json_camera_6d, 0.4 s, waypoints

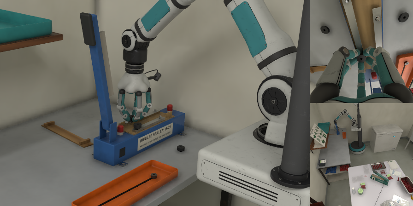R -71 41 1675, -4 94 33, -24 31 -92, 23, tips 0 -19 147, 19 -6 147, 11 16 146, -12 16 147, -18 -6 147. Base. Camera 1498, 5 -94 -33
{"arm": {"position": [-0.071, 0.041, 1.675], "rotation": [0.970, 0.120, -0.211, -0.238, 0.312, -0.920], "gripper": 0.023, "thumb": [0.000, -0.019, 0.147], "index": [0.019, -0.006, 0.147], "middle": [0.011, 0.016, 0.146], "ring": [-0.012, 0.016, 0.147], "little": [-0.018, -0.006, 0.147]}, "base": [0.000, 0.000, 0.000]}

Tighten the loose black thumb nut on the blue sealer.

{"arm": {"position": [-0.071, 0.042, 1.675], "rotation": [0.911, 0.178, -0.372, -0.410, 0.290, -0.865], "gripper": 0.006, "thumb": [0.000, -0.010, 0.142], "index": [0.007, -0.002, 0.141], "middle": [0.004, 0.006, 0.141], "ring": [-0.004, 0.006, 0.141], "little": [-0.006, -0.002, 0.141]}, "base": [0.000, 0.000, 0.000]}
